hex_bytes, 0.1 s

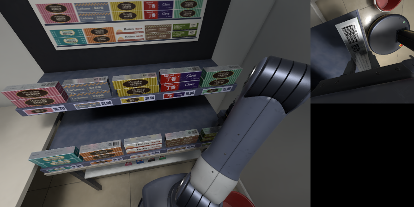R 357 622 388, -18 98 -3, 16 0 -99, 37. Base. Head -10 46. Camera 694, 0 72 70, 100 0 0

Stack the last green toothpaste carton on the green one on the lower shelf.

80380180B8008008007FB800800800800800
